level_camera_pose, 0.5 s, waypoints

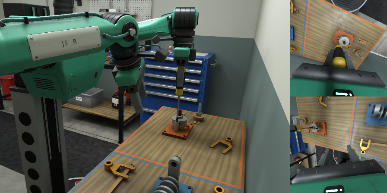R -4 205 570, 27 91 33, -15 38 -91, 52. L 131 190 741, 3 100 1, 24 -1 97, 29. Base. Camera 398, 1 32 95, 100 -4 0
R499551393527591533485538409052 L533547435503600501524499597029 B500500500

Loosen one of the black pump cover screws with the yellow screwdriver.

R499551393526591533485538409052 L533548435500600503430498572000
